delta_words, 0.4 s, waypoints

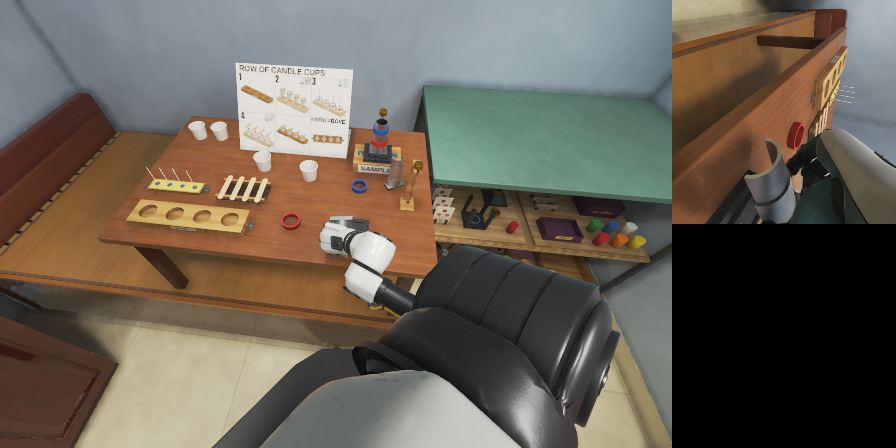R 10 660 474, 17 63 76, -98 16 8, 27, tips 15 16 124, 15 71 126, 7 44 63, -10 42 56, -21 41 51. Base. Head -45 52. Camera 721, 0 79 62, 100 0 0

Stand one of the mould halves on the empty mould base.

R right 13 up 19 away 16 tipnear 6 cw 12 tipleft 2 close 15t501517497i501484496m500500500r500500500l500500500 B500500500
